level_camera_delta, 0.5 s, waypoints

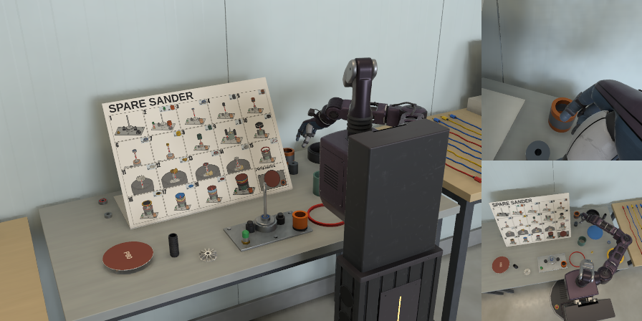R 196 816 1936, -45 88 -12, -25 0 97, 34, tips 12 7 104, 12 72 105, 5 37 62, -8 34 56, -18 33 50. Base. Camera 952, -1 42 91, 100 4 0

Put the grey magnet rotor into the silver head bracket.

R500553499500500500501i500500500m500500500r500500500l500500500 B500500500
